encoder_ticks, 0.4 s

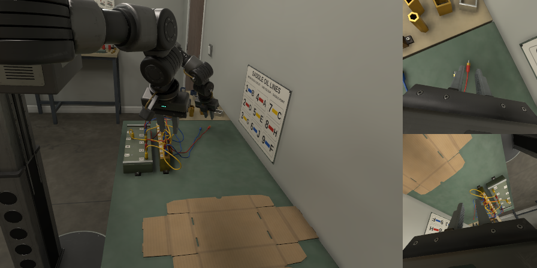R joints 110 67 -109 125 -62 12 81, 444 -317 1184, 13 39 -91, -94 34 0, 27. L joints 84 0 -137 44 -59 -2 -163, 708 254 980, 31 39 -87, 79 -61 0, 25. Torso joints 922. Base. Camera 381 -971 1496, 21 87 -44, 98 -19 9
3304,2805,810,3468,1347,2179,2967,27,3008,2047,493,2547,1376,2029,189,25,922,0,0,2048

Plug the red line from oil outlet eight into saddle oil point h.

3304,2805,810,3468,1347,2179,2966,27,3035,2088,486,2655,1429,1981,154,28,922,0,0,2048
